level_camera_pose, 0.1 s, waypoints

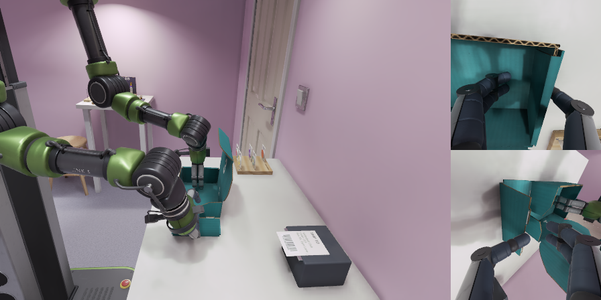R -47 416 523, 19 64 75, -28 -70 66, 26, tips 0 -2 133, 12 41 147, -12 41 147. L -66 463 791, 5 100 5, -5 -5 100, 49, tips 0 33 146, 12 -32 146, -12 -35 147. Base. Camera 1304, 3 39 92, 100 -7 0
R488604381519564575472430566026t500500500i500500500m500500500 L484616448505600505495495600049t500500500i500500500m500500500 B500500500

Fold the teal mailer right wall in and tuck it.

R486604386514554583472422556080t500443511 L483619448505600507495493600063i500474502m500501501
